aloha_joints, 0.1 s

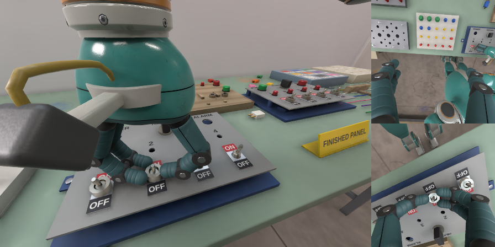R joints 85 36 -73 124 80 -92 36, 305 -23 37, 0 0 -100, 38 93 0, 12, tips 0 -15 129, 12 13 131, -12 14 131. L joints 15 138 24 103 -37 99 -59, 306 315 391, 0 0 -100, 0 -100 0, 126, tips 0 75 145, 12 -74 147, -12 -74 147. Torso joints 472. Base. Head -18 33. Camera 192 -27 183, 80 -26 -55, -30 -95 0
[0.267, 2.403, 0.422, 1.799, -0.645, 1.728, -1.025, 1.00, 0.000, 0.075, 0.145, 0.012, -0.074, 0.147, -0.012, -0.074, 0.147, 1.489, 0.637, -1.270, 2.161, 1.395, -1.597, 0.633, 0.09, 0.000, -0.015, 0.129, 0.012, 0.013, 0.131, -0.012, 0.014, 0.131, 0.472, 0.000, 0.000, 0.000, -0.309, 0.577]

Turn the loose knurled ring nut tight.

[0.270, 2.403, 0.423, 1.798, -0.644, 1.730, -1.023, 1.00, 0.000, 0.075, 0.145, 0.012, -0.074, 0.147, -0.012, -0.074, 0.147, 1.460, 0.631, -1.240, 2.168, 1.377, -1.627, 1.154, 0.00, 0.000, -0.012, 0.127, 0.012, 0.010, 0.129, -0.012, 0.009, 0.128, 0.472, 0.000, 0.000, 0.000, -0.309, 0.574]
